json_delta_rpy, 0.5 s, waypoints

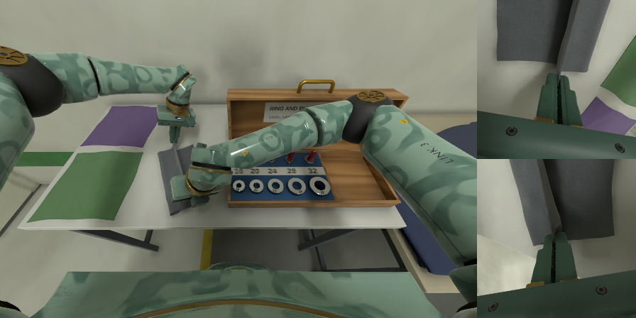R 321 143 51, 7 45 -89, 37 -84 -40, 2. L 544 236 50, -20 35 -92, -36 84 40, 2. Base. Head 0 54. Camera 148 0 479, 58 0 -81, 0 -100 0

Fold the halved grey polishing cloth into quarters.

{"right": {"position": {"x": 11.2, "y": -27.4, "z": -14.5}, "rotation": {"roll": 1.4, "pitch": 0.8, "yaw": 0.0}, "grip": 0.00}, "left": {"position": {"x": 11.9, "y": -27.1, "z": -14.9}, "rotation": {"roll": 1.4, "pitch": 0.7, "yaw": 0.1}, "grip": 0.00}, "base": {"forward": 0.0, "left": -0.2, "turn_left": 0.0}, "head": {"pan": 0.1, "tilt": 0.0}}
